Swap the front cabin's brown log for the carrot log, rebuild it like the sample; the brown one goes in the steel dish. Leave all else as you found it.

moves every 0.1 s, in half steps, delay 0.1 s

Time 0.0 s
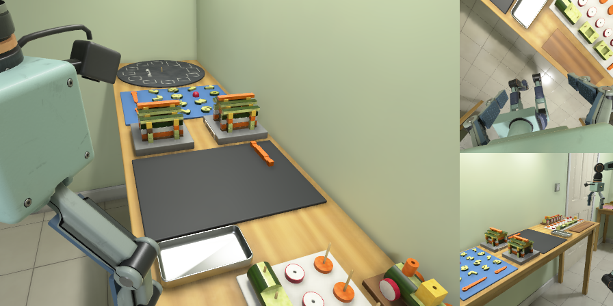C532 R469557284500600500597500476138e410480219

hold
B500501499
B502502498
B504505495
B506508492
B507510490
B509512488
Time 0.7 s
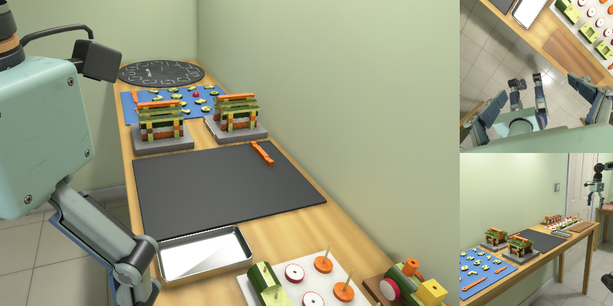C532 R469557285500600500597500475138e408480221

B511515485
B513517483
B514519481
B516521479
B517523476
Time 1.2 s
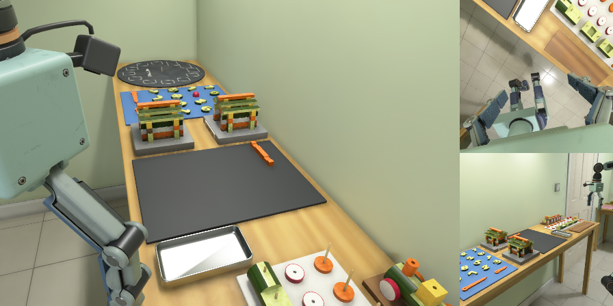C532 R467557289500600500595500470138e403480229

B519525474
B520527473
B521528472
B523530469
B525532467
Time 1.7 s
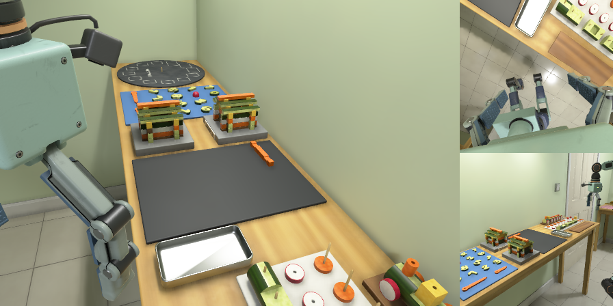C532 R464557296500600500592500460138e394480243

B525533466
B526534465
B527535464
B528536463
B529537462
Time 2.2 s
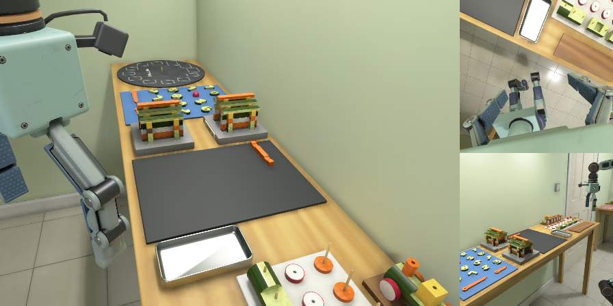C532 R461557306500600500586500448138e385480262

B529537462
B529538461
B529538461
B530539460
B530539460
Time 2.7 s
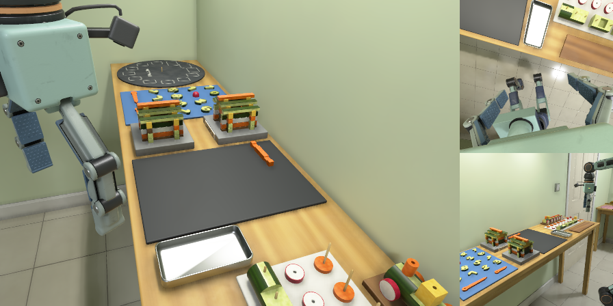C532 R460557317500600500577500436138e378480285

B530538461
B530538461
B530538461
B528537462
B528537462
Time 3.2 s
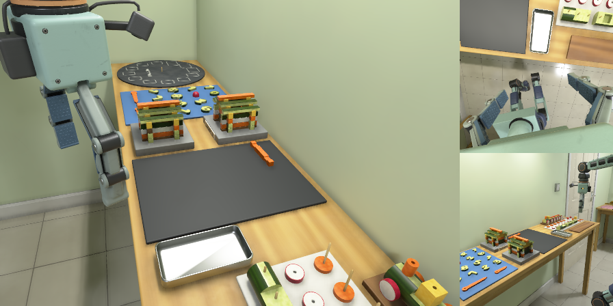C532 R461557330500600500566500425138e375480310

B527536463
B526534465
B526533466
B525532467
B524531469
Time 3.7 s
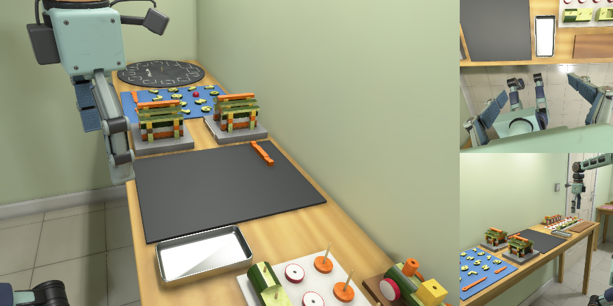C532 R462557340500600500555500417138e375480333

B523530470
B521528472
B519526473
B518524475
B517523477
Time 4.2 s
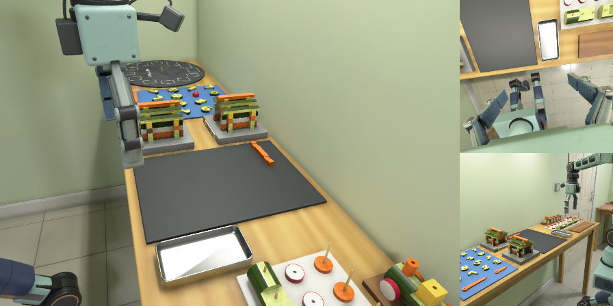C532 R465557348500600500545500411138e377480351

B516521479
B514519481
B512516483
B510514486
B509512488
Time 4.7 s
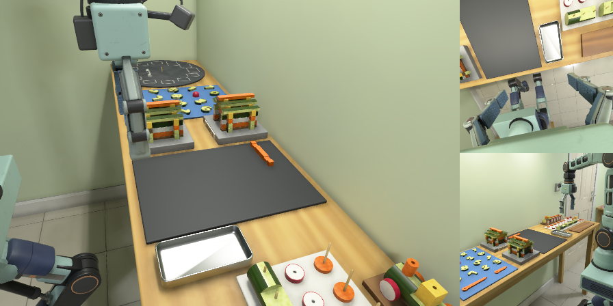C532 R468557354500600500538500408138e380480364

B507509490
B505507493
B503505496
B502502498
hold
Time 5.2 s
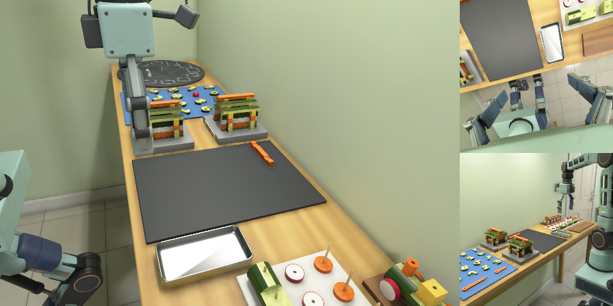C532 R469557356500600500535500406138e382480369

hold
hold
R499502510500500500460
R497506523500500500460
R493508543500500500460
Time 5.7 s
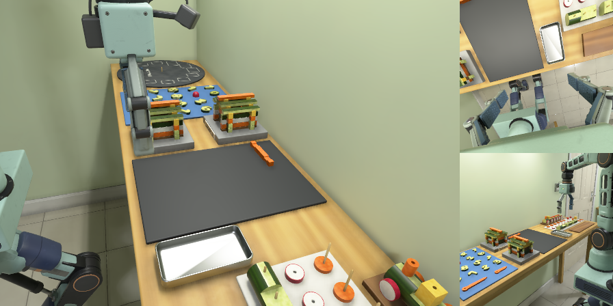C532 R469557356500600500535500406138e382480369

R489508562500500500460
R488510583500500500460
R485512594500500500460
R486512600500500500460
R485512603500500500460
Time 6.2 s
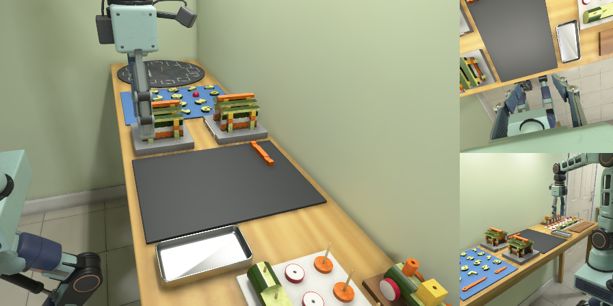C532 R466560375500600500535500406072e378480370

R485514603503500501473
R483514599503500501500
R484514601
R485514603
R484514601
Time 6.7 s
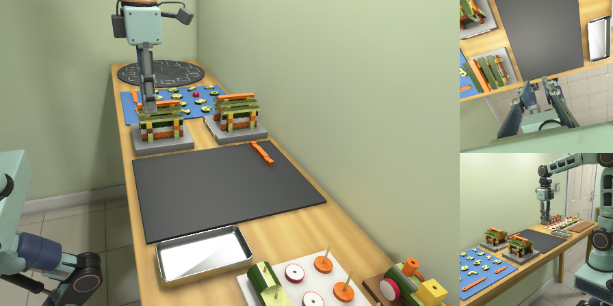C532 R462563401500600500535500406030e380480373

R484514601
R485512603
R486512600
R487510586502500499500
R489510569
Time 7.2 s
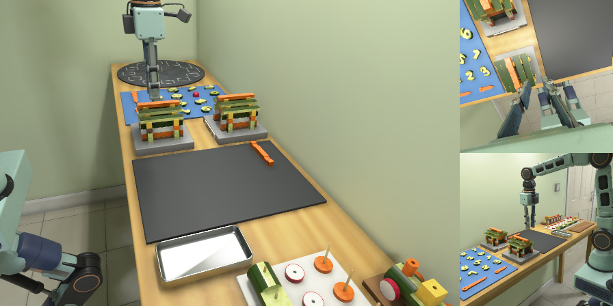C532 R457567432500600500535500406030e389481379

R493508548
R496506530
R498502513
hold
R500500500500500500500
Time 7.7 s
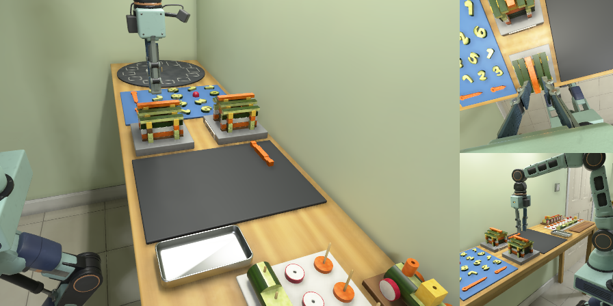C532 R455569444500600500535500406030e394482382

hold
hold
R485506502
R471516502
R476526502
R492534502
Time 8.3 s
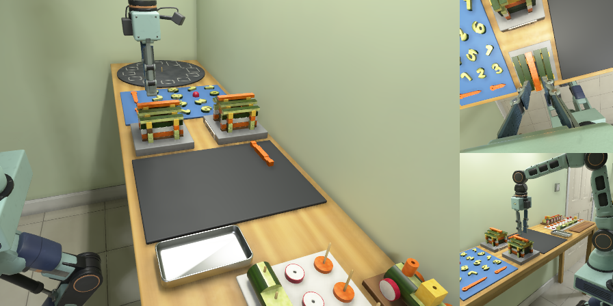C532 R451571444500600500535500406030e392482382

R500538500
R502534499
R500522500
R500510500
hold
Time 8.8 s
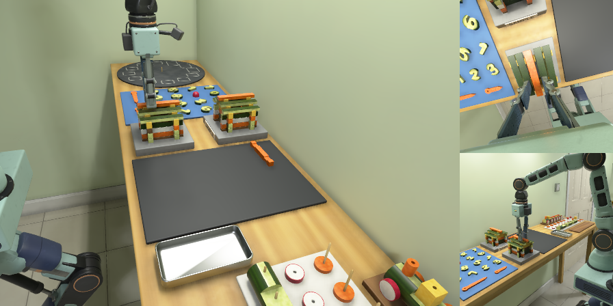C532 R451579444500600500534500406030e393482383

hold
R500500500500500500483
hold
hold
hold
hold
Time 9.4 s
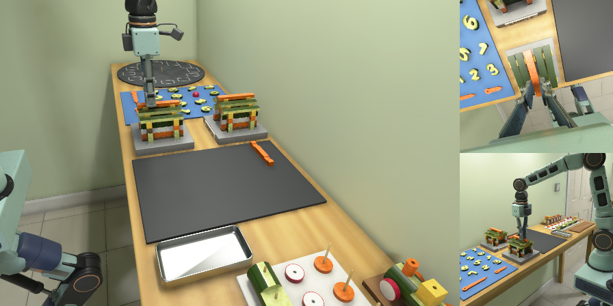C532 R451579444500600500534500406017e393482383

hold
R500490500
R501482497
R511484487
R523490471
R538498450
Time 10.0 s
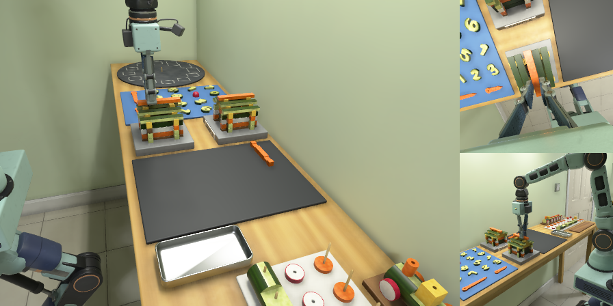C532 R452577442500600500535500406017e393482382

R554506433
R560514424
R559518422
R559522422
R559526425
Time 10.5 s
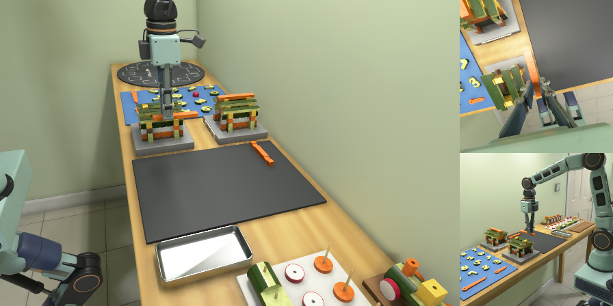C532 R467579424500600501535501406017e395482379

R559530422
R559530425
R559532422
R559534422
R559534425
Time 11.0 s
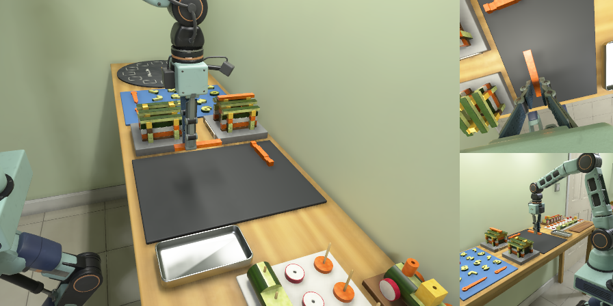C532 R482587404499600500535501406017e405485377

R559534425
R559532425
R557532426
R545532442
R529530463
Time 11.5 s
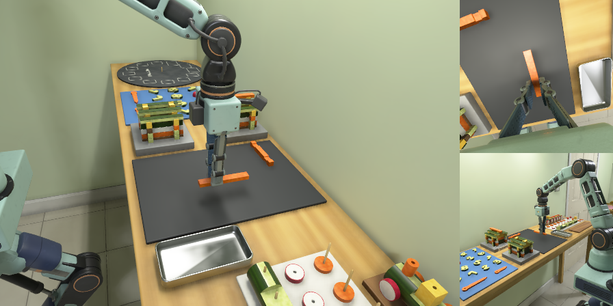C532 R500597382500600501534501406017e418491372

R512524484
R502522496e509506492
R500518500
R500516500
R499508503500498500500
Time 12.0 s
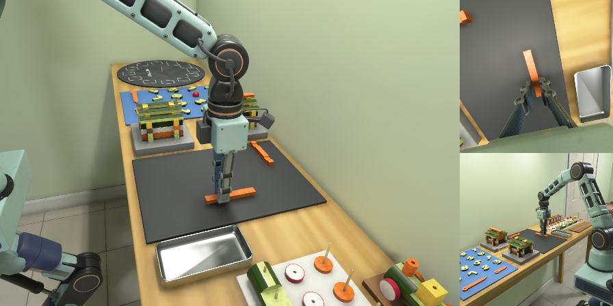C532 R502603378500600500534500406017e423494370

hold
hold
R500500500
R500500500500500500513
hold
hold
